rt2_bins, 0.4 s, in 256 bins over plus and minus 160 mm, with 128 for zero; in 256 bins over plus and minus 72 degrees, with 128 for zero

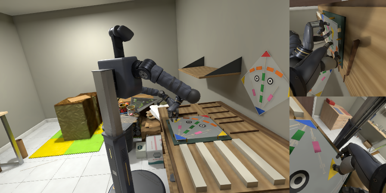R 305 -257 897, -12 -8 -99, -92 38 8, 12, tips 15 28 124, 15 65 126, 7 44 74, -10 40 66, -21 39 59. L 479 -211 917, 54 -62 -58, 80 58 12, 0, tips 33 -78 95, 27 -143 97, 5 -41 64, -10 -37 61, -22 -37 55. Base. Camera -640 -823 1427, 71 65 -27, 65 -76 -11

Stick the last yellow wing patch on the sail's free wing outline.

0 128 128 128 128 128 128 222 128 128 129 128 128 128 128 128 128 128 128 128 128 128 128 123 113 120 128 128 128 255 128 128 128 128 128 128 128 128 128 128 128 128 128 128 128 128 128 128
